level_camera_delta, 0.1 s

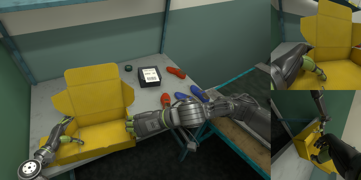R 14 518 332, -29 71 64, -88 7 -48, 32, tips 15 23 125, 21 70 125, 4 70 125, -12 70 122, -28 73 109. L -250 620 370, 62 56 55, 34 44 -83, 96, tips 20 14 121, 21 -106 124, 4 -106 125, -13 -107 122, -28 -104 102. Base. Camera 657, 0 71 71, 100 -1 0

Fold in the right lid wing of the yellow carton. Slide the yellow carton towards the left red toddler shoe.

R489519492502517491499t500500500i500499500m500499500r500500500l500501500 L501507500501500501500t490501499i500501501m500499500 B500500500
